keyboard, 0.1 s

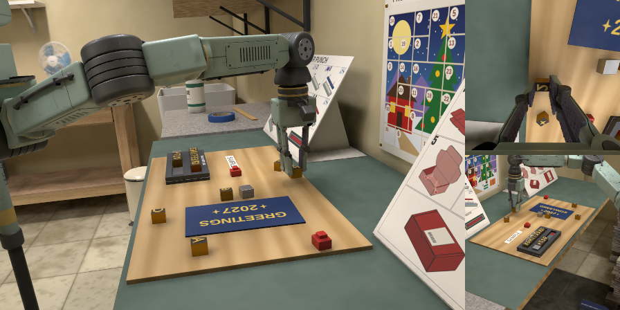R 120 266 801, 0 100 1, -97 0 -24, 25. Camera 1177, -2 28 96, 100 7 0

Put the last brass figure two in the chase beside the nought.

> a5 r9 w2 q3 x4
